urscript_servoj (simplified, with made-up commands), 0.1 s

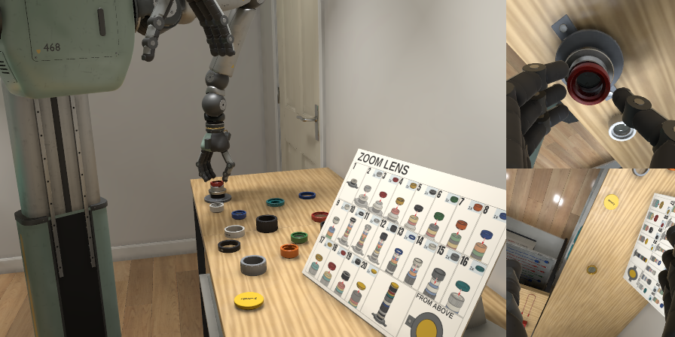R joints 135 -2 -116 82 -71 48 81, 514 44 1348, 0 0 -100, 0 100 0, 126, tips 0 -75 145, 23 74 147, 0 74 147, -23 74 147. L joints 13 104 -128 122 23 -15 -84, -62 489 932, -2 -1 -100, 93 38 -2, 42, tips 0 30 145, 23 -28 147, 0 -30 147, -23 -28 147. Torso joints 924. Base. Camera 1298 -455 1363, -76 61 -24, 64 77 -5
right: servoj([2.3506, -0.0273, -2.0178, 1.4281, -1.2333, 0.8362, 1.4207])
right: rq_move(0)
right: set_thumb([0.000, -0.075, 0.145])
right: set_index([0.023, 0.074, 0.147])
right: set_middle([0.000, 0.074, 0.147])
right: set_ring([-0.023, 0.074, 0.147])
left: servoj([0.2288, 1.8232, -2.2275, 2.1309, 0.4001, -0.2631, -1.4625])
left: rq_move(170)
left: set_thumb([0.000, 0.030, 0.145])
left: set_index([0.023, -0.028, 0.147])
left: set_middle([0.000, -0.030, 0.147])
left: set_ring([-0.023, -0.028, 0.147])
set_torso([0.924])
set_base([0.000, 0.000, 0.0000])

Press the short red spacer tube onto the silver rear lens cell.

right: servoj([2.3504, -0.0288, -2.0184, 1.4262, -1.2334, 0.8368, 1.4201])
left: servoj([0.2281, 1.8209, -2.2291, 2.1282, 0.4021, -0.2611, -1.4621])
left: rq_move(197)
left: set_thumb([0.000, 0.024, 0.145])
left: set_index([0.023, -0.023, 0.147])
left: set_middle([0.000, -0.022, 0.147])
left: set_ring([-0.023, -0.023, 0.146])
set_base([0.000, 0.000, 0.0002])
